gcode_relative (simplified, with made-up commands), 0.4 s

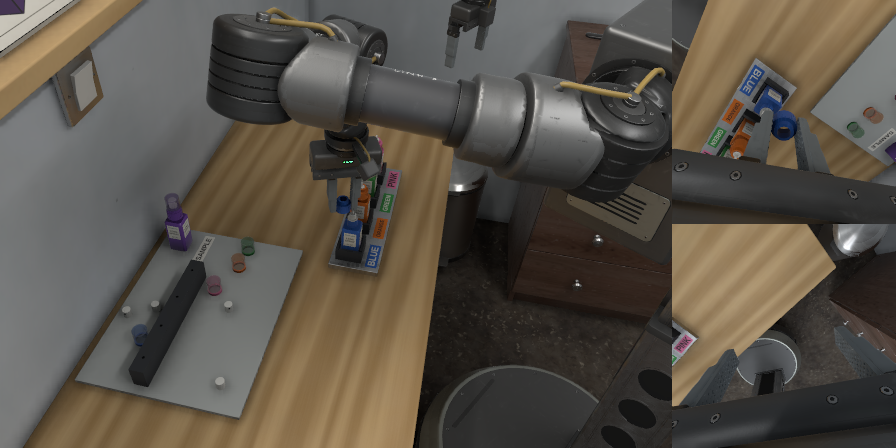R 541 -265 204, 0 0 -100, 0 -100 0, 110. L 429 267 152, 0 0 -100, 61 79 0, 26. Base. Camera -69 847 815, 48 -55 -68, -73 -68 3

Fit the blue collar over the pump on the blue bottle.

T2 G91 G1 X-1.8 Y-20.3 Z-3.9 A-0.4 B0.4 C12.0 S15.4
